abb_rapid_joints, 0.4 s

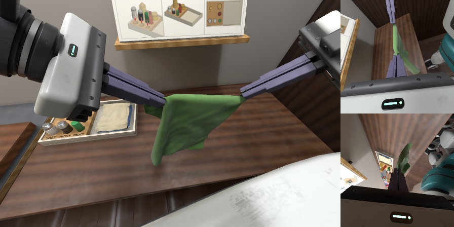R joints 106 107 -72 130 135 -80 124, 304 -275 1118, 33 64 -70, -94 16 -29, 2. L joints 91 33 -61 124 -80 68 -12, 336 -62 1127, 9 -72 -69, -94 16 -29, 2. Torso joints 338. Base. Head -19 49. Camera 144 -25 1305, 62 -21 -75, -32 -95 0
T_ROB_R: MoveAbsJ [106.3,106.8,-71.7,130.0,134.8,-79.5,124.5], vmax, fine, tool0;
T_ROB_R: g_MoveTo 2.1;
T_ROB_L: MoveAbsJ [91.4,33.4,-60.9,123.9,-80.3,67.9,-12.0], vmax, fine, tool0;
T_ROB_L: g_MoveTo 1.9;
Set_torso [338.3];
Set_base [0.0,0.0,0.0];
Set_head [-18.8,48.7];

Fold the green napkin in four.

T_ROB_R: MoveAbsJ [108.8,106.7,-65.3,130.3,139.7,-83.2,129.0], vmax, fine, tool0;
T_ROB_R: g_MoveTo 0.0;
T_ROB_L: MoveAbsJ [93.4,35.1,-57.4,126.3,-77.4,68.6,-10.2], vmax, fine, tool0;
T_ROB_L: g_MoveTo 0.4;
Set_base [0.1,0.1,0.0];
Set_head [-18.7,48.7];
